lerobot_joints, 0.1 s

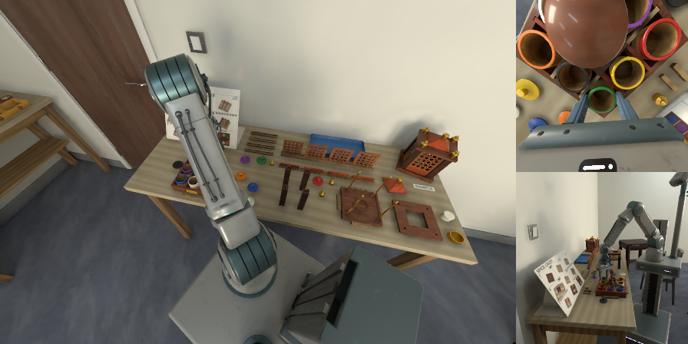R joints 24 41 -14 107 16 34 -115, 469 -279 57, 0 0 -100, 92 -39 0, 51. Torso joints 558. Base. Head -55 52. Camera -33 89 743, 36 -50 -79, -82 -58 0
{"j1.pos": 23.6, "j2.pos": 41.0, "j3.pos": -13.9, "j4.pos": 107.2, "j5.pos": 16.3, "j6.pos": 33.7, "j7.pos": -115.0, "grip.pos": 46, "t1.pos": 558.3, "forward.pos": 0.0, "left.pos": 0.0, "turn_left.pos": 0.0, "pan.pos": -54.6, "tilt.pos": 52.0}

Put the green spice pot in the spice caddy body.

{"j1.pos": 23.6, "j2.pos": 41.0, "j3.pos": -13.9, "j4.pos": 107.2, "j5.pos": 16.3, "j6.pos": 33.6, "j7.pos": -115.0, "grip.pos": 57, "t1.pos": 558.1, "forward.pos": 0.0, "left.pos": 0.0, "turn_left.pos": 0.0, "pan.pos": -54.6, "tilt.pos": 52.0}
